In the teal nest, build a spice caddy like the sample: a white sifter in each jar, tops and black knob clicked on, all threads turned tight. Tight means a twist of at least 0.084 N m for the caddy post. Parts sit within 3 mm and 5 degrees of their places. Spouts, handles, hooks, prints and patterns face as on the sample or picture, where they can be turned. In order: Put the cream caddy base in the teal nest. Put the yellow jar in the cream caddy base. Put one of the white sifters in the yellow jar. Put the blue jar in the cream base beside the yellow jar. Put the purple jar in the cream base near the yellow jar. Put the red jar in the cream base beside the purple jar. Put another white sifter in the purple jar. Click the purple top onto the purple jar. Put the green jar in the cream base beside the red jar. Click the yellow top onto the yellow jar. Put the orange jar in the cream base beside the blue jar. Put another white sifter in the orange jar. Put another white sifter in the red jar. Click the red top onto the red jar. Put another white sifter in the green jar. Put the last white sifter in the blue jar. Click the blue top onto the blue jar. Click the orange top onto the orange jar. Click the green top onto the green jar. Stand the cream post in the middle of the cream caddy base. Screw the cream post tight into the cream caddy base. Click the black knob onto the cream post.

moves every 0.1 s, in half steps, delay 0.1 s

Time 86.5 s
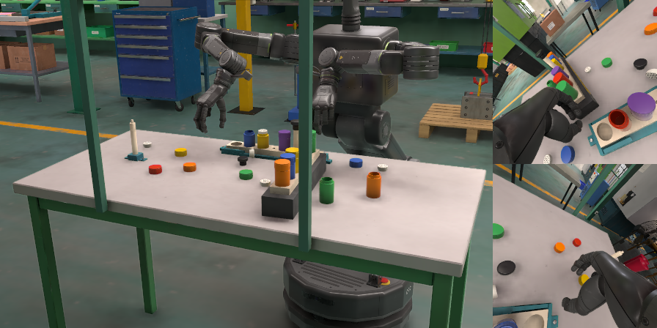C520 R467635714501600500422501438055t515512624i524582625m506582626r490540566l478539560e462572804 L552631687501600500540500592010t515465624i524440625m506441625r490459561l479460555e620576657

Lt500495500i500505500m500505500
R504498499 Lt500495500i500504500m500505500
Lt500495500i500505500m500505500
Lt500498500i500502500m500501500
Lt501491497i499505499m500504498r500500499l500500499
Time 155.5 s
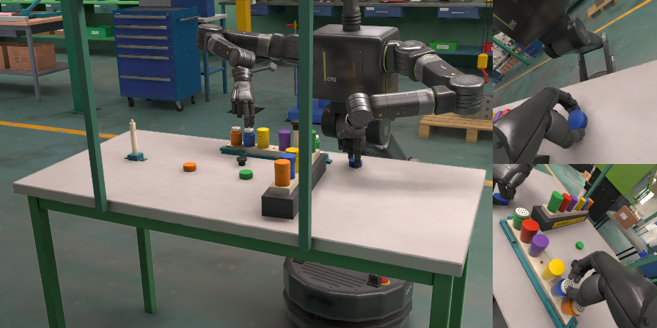C520 R499633718500600500503500400012t515533624i523560625m506561625r490540566l478539560e463574813 L581656680500600500503500400032t514477624i524430625m506431625r490457556l478459551e654599658

R501506502
R502510501
R502510501
R502510501
R501512502
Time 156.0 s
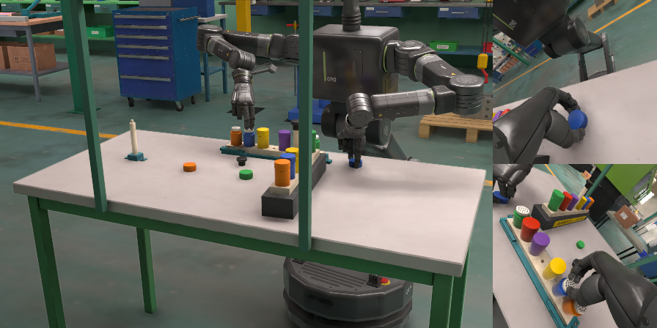C520 R499635718500600500503500400012t515533624i524560625m506560625r490540566l478539560e462575813 L581656680500600500503500400032t514477624i524430625m506431625r490457556l478459551e654599658

R501516502
R501520504
R501524504m500501502
R499528502m500502502
R499534502
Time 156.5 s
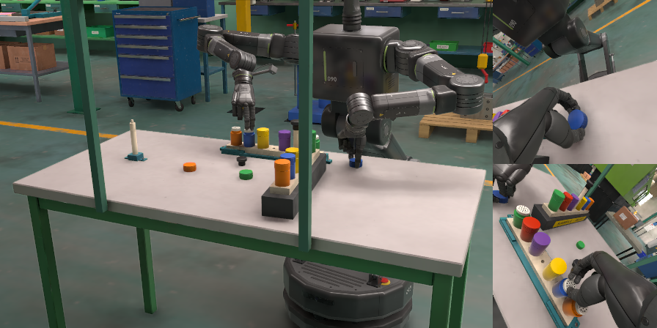C520 R499635718499600499503499400012t514533624i524560625m506559624r490540566l478539560e462576812 L582656681500600500503500400032t514477624i524430625m506431625r490457556l478459551e654599658

R499538502m500504503
R497502497500500500500m500503502
Rt502505499i500498499m500501501r500500499l501500499
R497502497t502506498i500497499m500499500r500500497l501500497
Rt501507498i500497499
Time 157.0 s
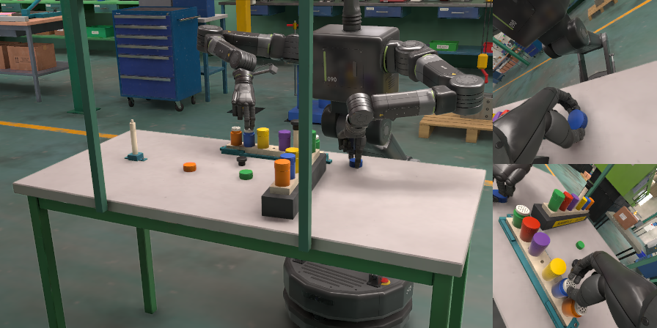C520 R499635717499600499503499400012t515533624i524560625m506559625r490540566l479539560e462576812 L582656681500600500503500400032t514477624i524430625m506431625r490457556l478459551e654599658

Rr500500497l500500497
Rr500500497
hold
R500500500t500503499i500501500m500502500l501501499 L500496500t504473492i498515496m500512496
R500496500t500492500i500510501m500512501r500500502l501500501 L498490501t504475493i498514496m500511497
